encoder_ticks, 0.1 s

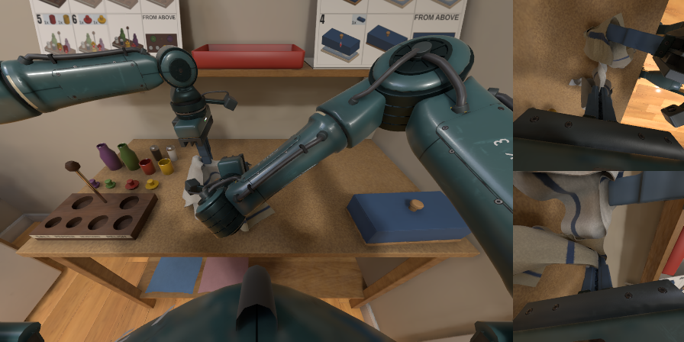R joints 110 -4 -117 114 41 -99 27, 466 33 214, 93 -10 -35, 36 20 91, 2. L joints 108 36 -97 96 106 -88 -31, 472 129 240, 2 -7 -100, -100 2 -2, 3. Torso joints 335. Base. Head 0 41. Camera 113 0 511, 75 0 -66, 0 -100 0
3300,2001,719,3345,2516,916,2356,2,3281,2454,943,3141,3257,1047,1693,3,335,0,0,2048,2049,2519

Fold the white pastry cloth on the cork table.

3317,1994,708,3344,2533,938,2281,0,3281,2454,943,3142,3257,1047,1694,0,335,0,0,2048,2049,2519
